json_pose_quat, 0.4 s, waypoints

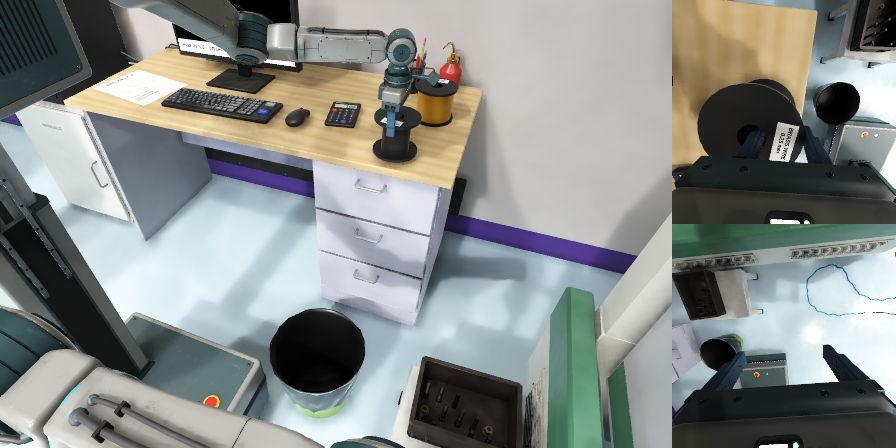R 725 -239 940, 0 0 -100, 0 -100 0, 110. L 494 684 868, 0 0 -100, 0 -100 0, 51. Camera 733 -293 1419, -29 68 -67, 93 38 -2
{"right": {"position": [0.725, -0.239, 0.940], "rotation": [0.001, 1.000, 0.000, -0.001], "gripper": 0.110}, "left": {"position": [0.494, 0.684, 0.868], "rotation": [0.001, 1.000, 0.000, -0.001], "gripper": 0.051}}

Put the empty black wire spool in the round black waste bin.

{"right": {"position": [0.724, -0.239, 0.941]}, "left": {"position": [0.476, 0.608, 0.912], "rotation": [0.000, 1.000, 0.000, -0.001], "gripper": 0.041}}
